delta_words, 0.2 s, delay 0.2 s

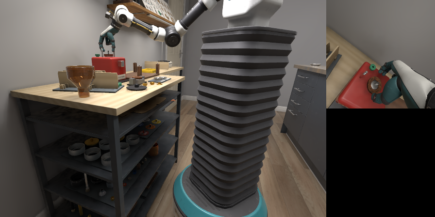R -339 -10 1078, -1 100 1, -93 -1 37, 61, tips 15 9 125, 24 85 126, 6 85 125, -10 40 66, -21 39 59. Base. Camera 1025, 1 32 95, 100 -2 0

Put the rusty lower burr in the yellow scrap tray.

R right 1 down 24 cw 1 open 1t500500500i500500500m500500501r500500500l500500500 B500500500
